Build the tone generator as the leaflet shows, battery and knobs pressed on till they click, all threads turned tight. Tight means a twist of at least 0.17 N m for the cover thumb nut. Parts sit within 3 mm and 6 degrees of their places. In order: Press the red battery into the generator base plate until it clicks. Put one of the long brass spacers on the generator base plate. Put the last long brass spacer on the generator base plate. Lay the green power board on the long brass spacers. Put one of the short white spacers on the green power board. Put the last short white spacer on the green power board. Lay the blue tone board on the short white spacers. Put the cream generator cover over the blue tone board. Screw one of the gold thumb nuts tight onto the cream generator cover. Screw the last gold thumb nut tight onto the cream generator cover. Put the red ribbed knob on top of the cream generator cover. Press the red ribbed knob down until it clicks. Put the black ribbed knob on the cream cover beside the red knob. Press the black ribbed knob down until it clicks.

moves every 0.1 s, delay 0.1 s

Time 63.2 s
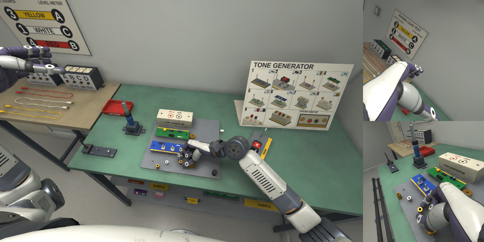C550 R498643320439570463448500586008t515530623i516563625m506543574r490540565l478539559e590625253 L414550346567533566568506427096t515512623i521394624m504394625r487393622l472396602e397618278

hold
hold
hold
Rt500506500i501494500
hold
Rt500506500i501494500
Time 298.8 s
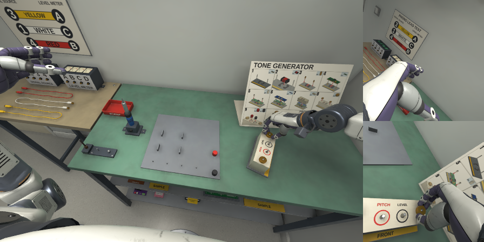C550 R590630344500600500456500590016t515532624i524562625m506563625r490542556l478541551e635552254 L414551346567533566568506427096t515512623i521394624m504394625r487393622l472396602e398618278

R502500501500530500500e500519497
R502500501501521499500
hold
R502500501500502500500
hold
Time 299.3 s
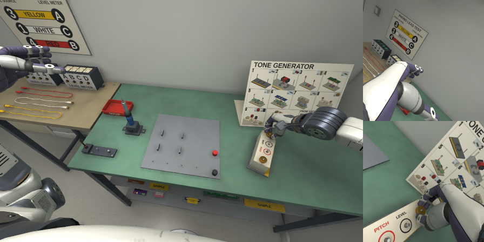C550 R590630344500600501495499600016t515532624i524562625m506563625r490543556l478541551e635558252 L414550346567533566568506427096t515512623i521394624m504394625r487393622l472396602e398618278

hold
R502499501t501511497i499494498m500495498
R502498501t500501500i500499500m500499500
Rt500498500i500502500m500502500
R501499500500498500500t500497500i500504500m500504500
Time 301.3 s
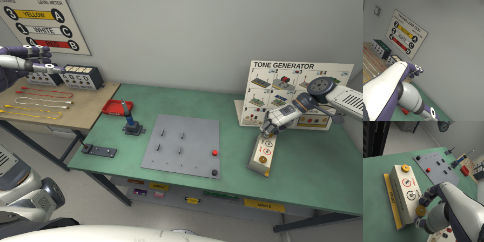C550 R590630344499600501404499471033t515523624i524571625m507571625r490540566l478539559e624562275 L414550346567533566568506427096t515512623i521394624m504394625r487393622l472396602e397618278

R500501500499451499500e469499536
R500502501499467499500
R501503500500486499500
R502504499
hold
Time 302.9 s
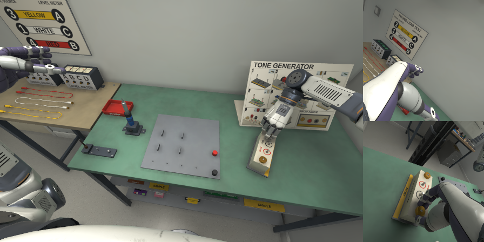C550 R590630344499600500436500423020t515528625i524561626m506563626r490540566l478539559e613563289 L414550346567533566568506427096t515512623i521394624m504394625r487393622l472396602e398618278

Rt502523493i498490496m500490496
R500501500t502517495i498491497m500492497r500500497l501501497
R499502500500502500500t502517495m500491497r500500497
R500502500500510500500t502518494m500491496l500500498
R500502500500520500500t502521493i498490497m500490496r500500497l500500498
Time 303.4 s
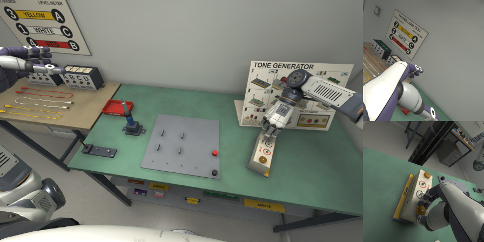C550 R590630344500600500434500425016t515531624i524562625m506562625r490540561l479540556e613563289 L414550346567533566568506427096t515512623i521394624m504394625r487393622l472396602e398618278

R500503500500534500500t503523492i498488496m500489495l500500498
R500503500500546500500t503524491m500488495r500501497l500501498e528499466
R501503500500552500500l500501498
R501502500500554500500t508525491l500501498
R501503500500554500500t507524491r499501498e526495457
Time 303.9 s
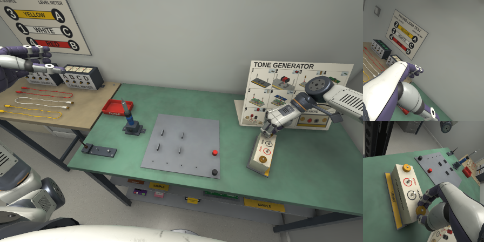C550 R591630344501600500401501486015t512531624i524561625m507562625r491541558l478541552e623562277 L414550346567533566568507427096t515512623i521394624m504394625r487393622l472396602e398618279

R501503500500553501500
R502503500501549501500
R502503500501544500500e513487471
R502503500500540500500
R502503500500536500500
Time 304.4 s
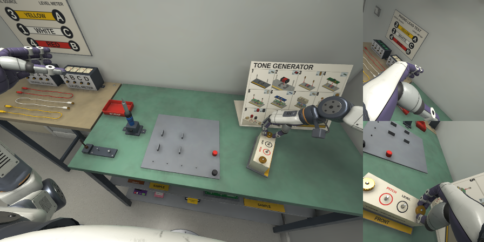C550 R591631344501600500424500565015t514532624i524562625m507563625r490542556l478541551e633559258 L414550346567533566568507427096t515512623i521394624m504394625r487393622l472396602e398618278

R502503500500533500500e504488490
R502503500500531500500
R502503500500527500500
R502503500500523500500
R502503500500521500500
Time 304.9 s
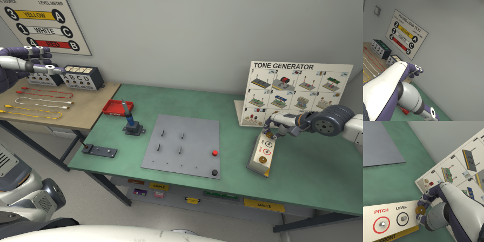C550 R591631344500600500468500595015t514532624i524562625m507562625r490542556l478541551e635554253 L414550346567533566568506427096t515512623i521394624m504394625r487393622l472396602e398618278

R502503500500519500500
R502502500500512500500
Rt507523491m499487494r500502499l500501499
hold
hold
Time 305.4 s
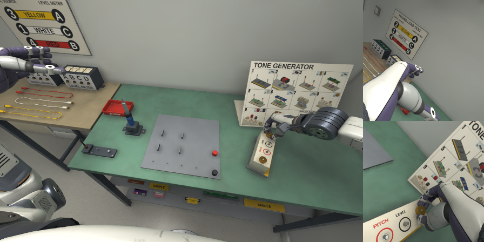C550 R590631344500600501488499599015t513532624i524562625m507562625r490543556l478542551e635555253 L414550346567533566568506427096t515512623i521394624m504394625r487393622l472396602e398618278

hold
R502502500499508500500t508529488i497485494m498485492
R502502500500514500500t508530487m498484492
R502502500500517500500
R502502500500517499500m500486493
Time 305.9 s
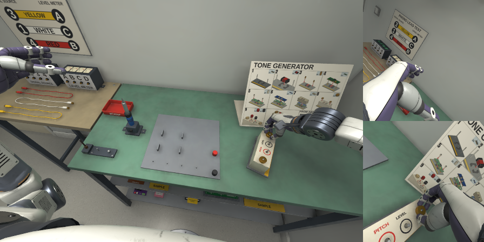C550 R590631344500600501500499600014t514532624i525561625m505561624r490543555l478542550e635556253 L414550346567533566568506427096t515512623i521394624m504394625r487393622l472396602e398618278

R502502501500517499500i496485494
R502502500500517500500
R503502500500517500500
R503502500500516500500
R502502500500510500500t511530487
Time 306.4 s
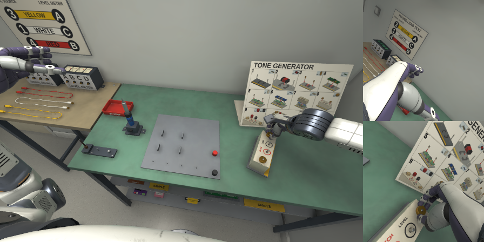C550 R591631344500600501528499596015t512532624i524561625m504562624r490543555l478542550e634558257 L414550346567533566568506427096t515512623i521394624m504394625r487393622l472396602e398618278

hold
R501502500499502500500
hold
R500502500500501500500
hold
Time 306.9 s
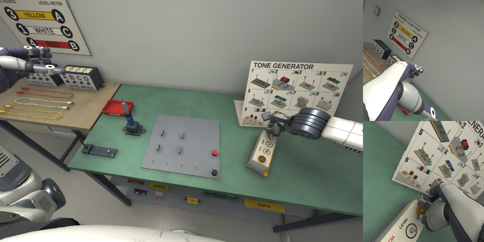C550 R591631344500600500533500594015t512532624i524561625m504562624r490543555l478542550e633558258 L414550346567533566568506427096t515512623i521394624m504394625r487393622l472396602e398618278

hold
R500502500500507500500
R500502500500512500500
R500502500500515500500
R499502500500514500500e495500512
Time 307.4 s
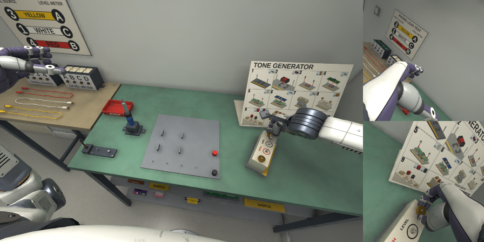C550 R591631344500600500543500590015t512532624i524561625m504562624r490543555l478542550e633559259 L414550346567533566568506427096t515512623i521394624m504394625r487393622l472396602e398618278

R499502500500510500500t513530487i497484494
hold
hold
hold
hold
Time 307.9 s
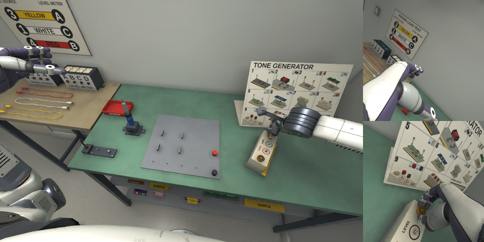C550 R591631344500600501552499585015t511532623i524561625m504562625r490543555l478542550e631559262 L414550346567533566568506427096t515512623i521394624m504394625r487393622l472396602e398618278

hold
Rt515530487
hold
hold
hold
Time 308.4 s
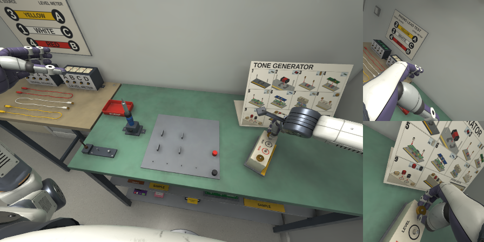C550 R591631344500600501552499585015t512532624i524561625m504562625r490543555l478542550e631559262 L414550346567533566568506427096t515512623i521394624m504394625r487393622l472396602e398618278

hold
hold
hold
hold
hold
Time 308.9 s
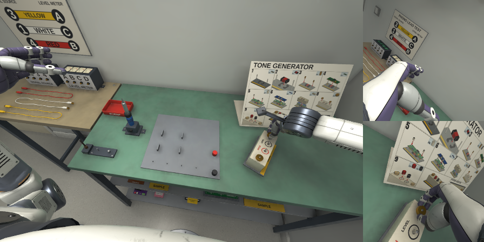C550 R591631344500600501552499585015t512532624i524561625m504562624r490543555l478542550e631559262 L414550346567533566568506427096t515512623i521394624m504394625r487393622l472396602e398618278

hold
hold
hold
hold
hold
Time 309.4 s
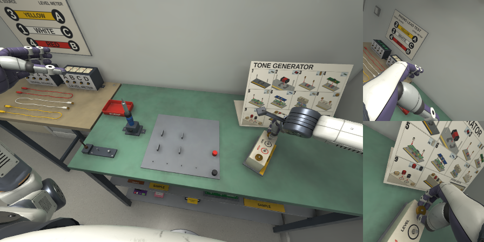C550 R591631344500600501552499585015t513532624i524561625m504562624r490543555l478542550e631559262 L414550346567533566568506427096t515512623i521394624m504394625r487393622l472396602e398618278

Rt515531486i497483493
hold
hold
hold
hold
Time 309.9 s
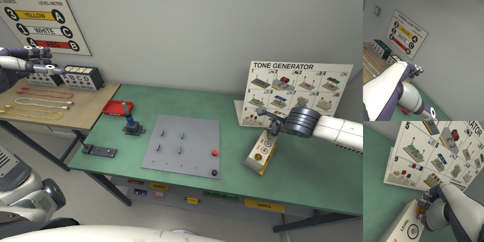C550 R591631344500600501552499585015t514532624i524561625m504562624r490543555l478542550e631559262 L414550346567533566568507427096t515512623i521394624m504394625r487393622l472396602e398618278

hold
hold
hold
hold
hold
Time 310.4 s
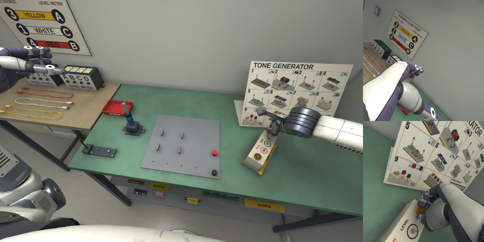C550 R591631344500600501552499585015t514532624i524561625m504562624r490543555l478542550e631559262 L414550346567533566568506427096t515512623i521394624m504394625r487393622l472396602e398618278

hold
hold
hold
hold
hold
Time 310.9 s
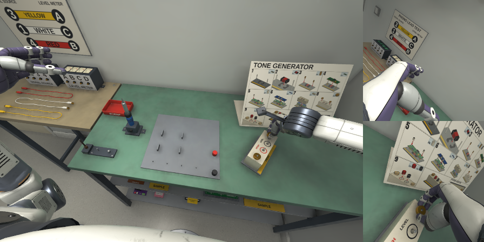C550 R591631344500600501552499585015t515532624i524561625m504562624r490543555l478542550e631559262 L414550346567533566568506427096t515512623i521394624m504394625r487393622l472396602e398618278

hold
hold
Rt512531486m501486494
hold
hold
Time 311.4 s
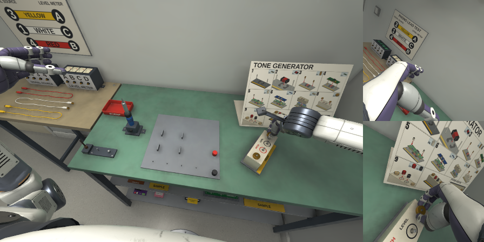C550 R591631344500600501552499585015t515532624i524562625m505562624r490543555l478542550e631559262 L414550346567533566568506427096t515512623i521394624m504394625r487393622l472396602e398618278

hold
hold
hold
hold
hold
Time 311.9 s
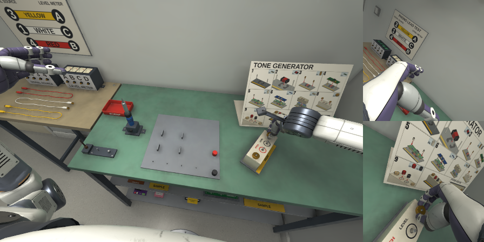C550 R591631344500600501552499585015t516532624i524562625m505562625r490543555l478542550e631559262 L414550346567533566568506427096t515512623i521394624m504394625r487393622l472396602e398618278

Rt510531487i496482493
hold
hold
hold
hold
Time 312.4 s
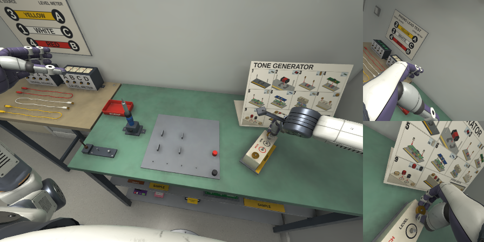C550 R591631344500600501552499585015t515532624i523562625m505561625r490543555l478542550e631559262 L414551346567533566568506427096t515512623i521394624m504394625r487393622l472396602e398618278

hold
hold
hold
Rt509531486i498482493
hold
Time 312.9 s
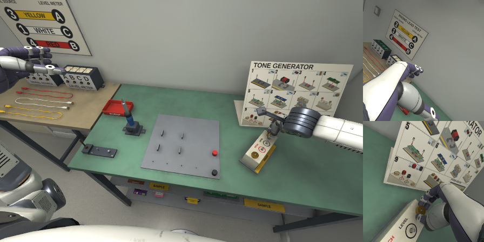C550 R591631344500600501552499585015t516532624i523562625m505561625r490543555l478542550e631559262 L414550346567533566568506427096t515512623i521394624m504394625r487393622l472396602e398618278

hold
R499502500499505500500
R499503500499511500500
R499503500500515500500
R499503500500516500500
R500503500499512500500
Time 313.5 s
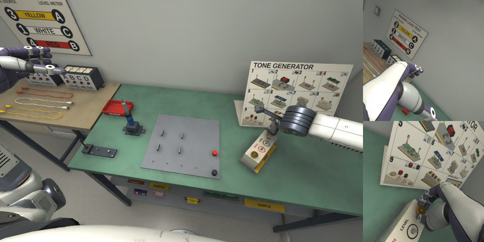C550 R591631344500600501562499578015t514532624i524562625m505562625r490543555l478542550e630559265 L414551346567533566568506427096t515512623i521394624m504394625r487393622l472396602e398618278

R500503500499507500500
hold
hold
hold
hold
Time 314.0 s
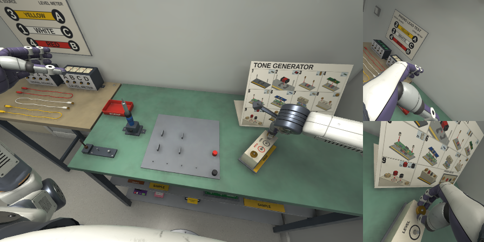C550 R591631344500600500570499571015t513532624i524561625m505563625r490543555l478542550e629560267 L414550346567533566568507427096t515512623i521394624m504394625r487393622l472396602e398618278

hold
hold
hold
hold
hold
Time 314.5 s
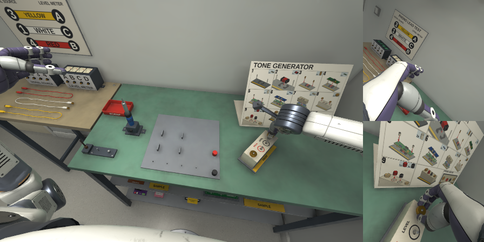C550 R591631344501600500570499571015t513532624i524561625m505562625r490543555l478542550e629560267 L414550346567533566568506427096t515512623i521394624m504394625r487393622l472396602e398618278

hold
hold
hold
Rt513531486m500484493
hold
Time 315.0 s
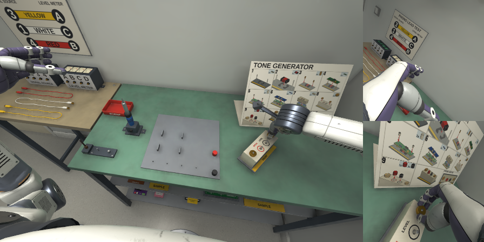C550 R591631344501600500570499571015t513532624i524561625m505562625r490543555l478542550e629560267 L414550346567533566568506427096t515512623i521394624m504394625r487393622l472396602e398618278

hold
hold
hold
hold
hold
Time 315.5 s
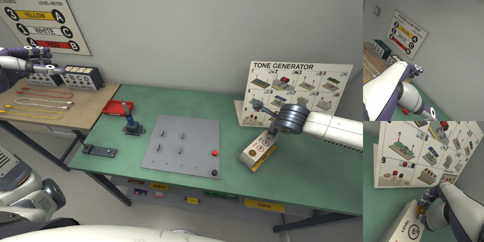C550 R591631344501600500570499571015t514532624i524561625m505562625r490543555l478542550e629560267 L414550346567533566568506427096t515512623i521394624m504394625r487393622l472396602e398618278

hold
hold
hold
hold
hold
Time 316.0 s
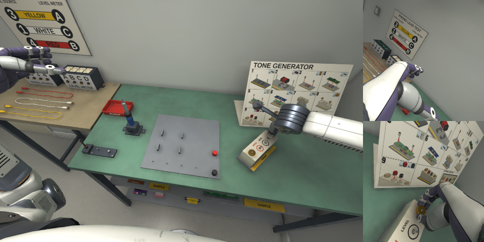C550 R591631344500600500570499571015t514532624i524561625m505562625r490543555l478542550e629560267 L414550346567533566568506427096t515512623i521394624m504394625r487393622l472396602e398618278

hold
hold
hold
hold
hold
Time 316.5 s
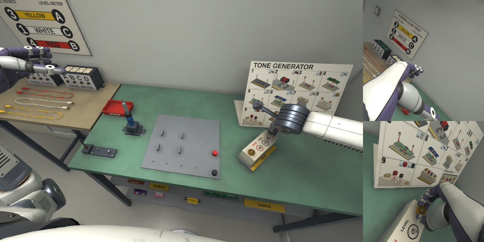C550 R591631344500600500570500571015t514532624i524561625m505562625r490543555l478542550e629560267 L414550346567533566568506427096t515512623i521394624m504394625r487393622l472396602e398618278

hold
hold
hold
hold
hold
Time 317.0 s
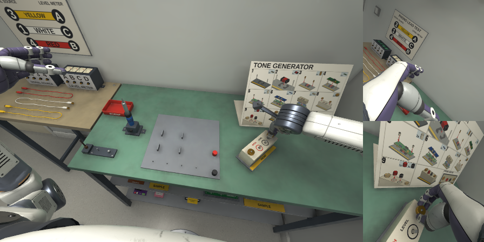C550 R591631344500600500570500571015t515532624i524561625m505562625r490543555l478542550e629560267 L414550346567533566568506427096t515512623i521394624m504394625r487393622l472396602e398618278

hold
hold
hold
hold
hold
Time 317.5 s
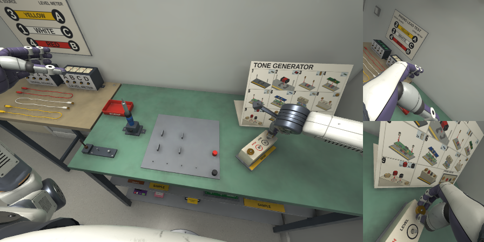C550 R591631344500600500570500571015t515532624i524561625m505562625r490543555l478542550e629560267 L414550346567533566568506427096t515512623i521394624m504394625r487393622l472396602e398618278

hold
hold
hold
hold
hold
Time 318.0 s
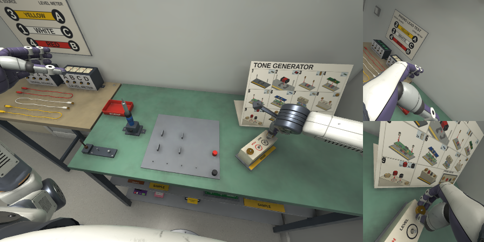C550 R591631344500600500570500571015t515532624i524561625m505561625r490543555l478542550e629560267 L414550346567533566568506427096t515512623i521394624m504394625r487393622l472396602e398618278

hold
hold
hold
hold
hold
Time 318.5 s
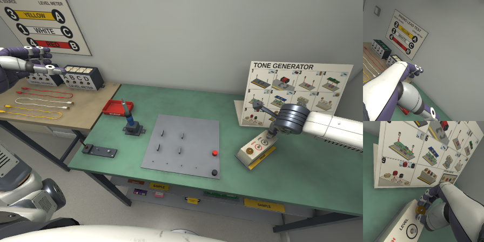C550 R591631344500600500570500571015t516532624i524561625m505561625r490543555l478542550e629560267 L414550346567533566568506427096t515512623i521394624m504394625r487393622l472396602e398618278

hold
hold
Rt509531486i496482493m500486493
Lt505497501i500497499m500499500
Lt534476501i501487494m500492499r500497499
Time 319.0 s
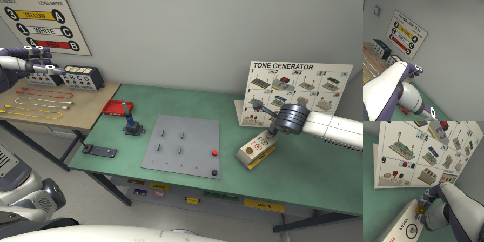C550 R591631344500600500570500571015t516532624i524562625m505561625r490543555l478542550e629560267 L414550346567533566568506427096t515512623i521394624m504394625r487393622l472396602e398618278

Lt556446489i503478488m500478495r499488496l498496497
Lt551421468i505469477m500465486r497476488l494493495
Lt513414454i504476480m500469484r496473484l491487489
Lt484437463m500482487r497482487l491485486
Lm500490491r498490492l494489489
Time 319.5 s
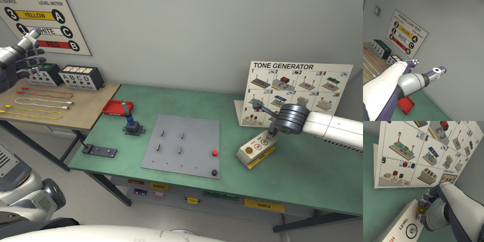C550 R591631344500600500570500571015t516532624i523562625m505561625r490543555l478542550e629560267 L414550346567533566568506427054t580430594i525364606m504358613r485369610l467390599e398618278

Lt488491497i499500500m500496496r499496496l497495494
Rt508531486i497482493 Lt496506505i494521516m500518512r500506505l499498498
Lt494520511i491553526m500572518r502544518l501519511
Lt485534510i493576518m501599484r505586500l509559508
Lt473542501i497561506m502577455r506584462l515575480
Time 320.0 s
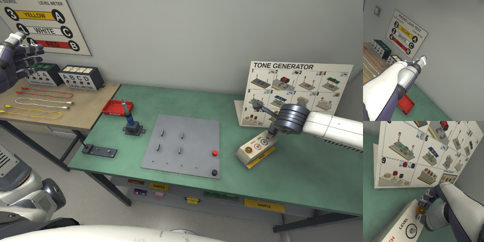C550 R591631344500600500570499571015t516532624i523562625m505561625r490543555l478542550e629560267 L414550346567533566568506427009t556407584i519386620m504380623r484375613l462386595e398618278

Lt471537494i501533498m501532456r505548447l512553458
Rt507531486 Lt480524493i501511498l509517463
Lt492509496i500503499
Lt499502499i500504499m501500497r500501497l501499495
L504501501501501501500t498502499i500504499
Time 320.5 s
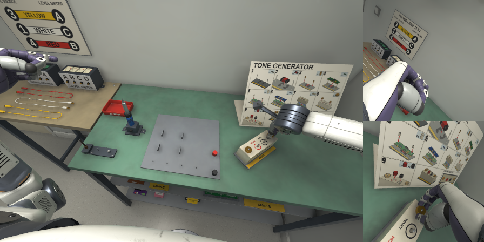C550 R591631344500600500570499571015t516532624i523562625m505561625r490543555l478542550e629560267 L414550346567533566568506427000t523454581i517448626m506457576r490459567l478461561e398618278

L511503502502504502500t498502499i500503499l500500499
Rt506531486i498483493 L521506504503507503500
L530508505505510504500
L537510506506513505500
L542511507507515505500
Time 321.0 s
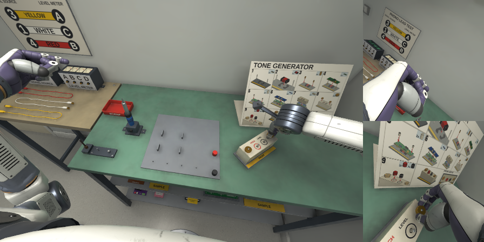C550 R591631344500600500570499571015t516532624i524562625m505561625r490543555l478542550e629560267 L422553347572533561561512422000t521456580i517452624m507456574r490460566l478461560e402621277

L544512507508516506500
L546513506508516506500
Rt505530487i497482493 L546514506508516506500
L545515505508516506500
L545516505508517506500
